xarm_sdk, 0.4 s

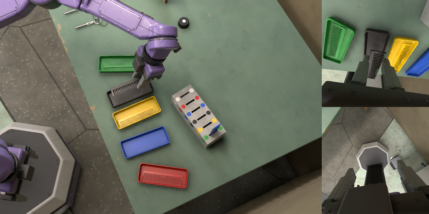R 357 -84 216, 0 0 -100, 0 -100 0, 94. L 575 272 79, -30 -22 -93, 51 -86 3, 29. Camera 694 -160 1098, -4 33 -94, 99 15 1
right.set_servo_cartesian([356.6, -84.1, 216.2, 180.0, 0.0, 0.0])
right.set_gripper_position(850)
left.set_servo_cartesian([575.1, 271.5, 79.3, 177.9, 21.8, 30.0])
left.set_gripper_position(265)

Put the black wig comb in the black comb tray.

right.set_servo_cartesian([356.5, -84.4, 216.2, 180.0, 0.0, 0.0])
left.set_servo_cartesian([572.6, 272.7, 72.0, 179.9, 23.7, 32.5])
left.set_gripper_position(218)
